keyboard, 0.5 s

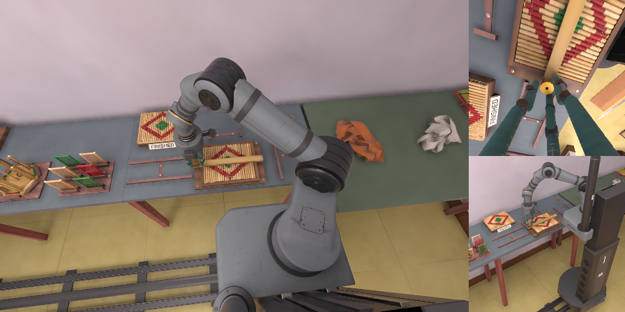R -162 803 420, -1 100 0, 92 1 -39, 35. Base. Head -6 61. Camera 862, 0 87 49, 100 0 0

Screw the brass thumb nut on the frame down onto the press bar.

> e6 x9
